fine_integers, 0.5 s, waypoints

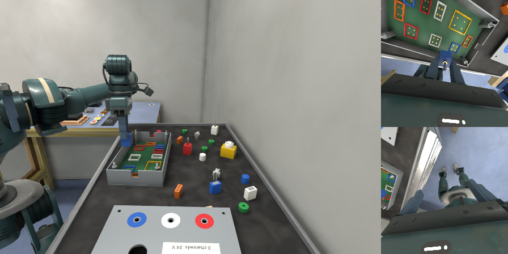R 283 52 1300, 0 0 -100, 0 -100 0, 110. L 256 363 1197, 11 -7 -99, 79 -60 13, 26. Base. Camera 799 80 1457, -63 69 -37, 73 68 3
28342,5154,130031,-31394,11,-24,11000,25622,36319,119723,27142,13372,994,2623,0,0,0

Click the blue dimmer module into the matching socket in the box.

28374,5156,130017,-31390,12,-3,11000,29825,32508,117039,28953,11697,184,1348,-19,-19,3
